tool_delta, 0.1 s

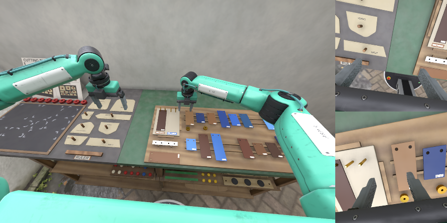R 110 539 534, 1 100 0, 100 -1 -6, 59. L -250 377 392, 0 100 0, 100 0 -7, 110. Base. Camera 1449, 0 72 69, 100 0 0

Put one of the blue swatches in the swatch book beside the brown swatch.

R485556502500499500500 L500501500500500500500 B500500500
